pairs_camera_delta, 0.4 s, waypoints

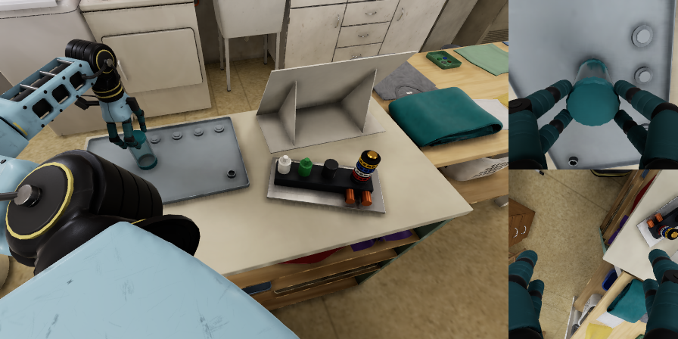R 477 -37 168, 0 62 79, -69 -57 44, 112, tips 19 -66 131, 19 66 131, -19 66 131, -19 -66 131. L -333 -91 677, 0 61 79, -3 -79 61, 43, tips 19 29 132, 19 -30 132, -19 -31 132, -19 31 131. Base. Head 46 52. Camera 598, 0 -61 -79

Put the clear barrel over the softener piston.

R: position x=+0 y=+0 z=+0 rotation rx=+0.0 ry=+0.0 rz=+0.0 | L: position x=+1 y=-1 z=-1 rotation rx=+0.1 ry=+0.0 rz=+0.0 grip=-19 thumb thumb_x=+0 thumb_y=-23 thumb_z=-9 index index_x=+0 index_y=+35 index_z=-14 middle middle_x=+0 middle_y=+36 middle_z=-14 ring ring_x=+0 ring_y=-36 ring_z=-14 | base forward=+0 left=+0 turn_left=+0.0 | head pan=-0.1 tilt=+0.0
